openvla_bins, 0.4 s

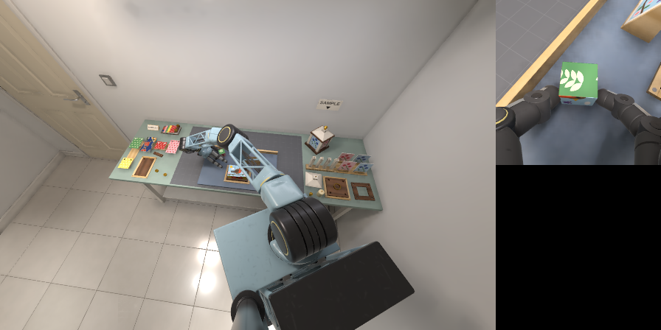R -224 -93 1363, 64 14 75, 41 77 -49, 40, tips 0 -33 175, 30 112 167, 0 30 177, -30 113 167. Base. Head -22 57. Camera 1152, 0 -54 -84

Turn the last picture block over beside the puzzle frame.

128 119 100 103 122 98 42 128 128 128 128 120 133 128 128 128 128 126 130 128 128 128 128 128
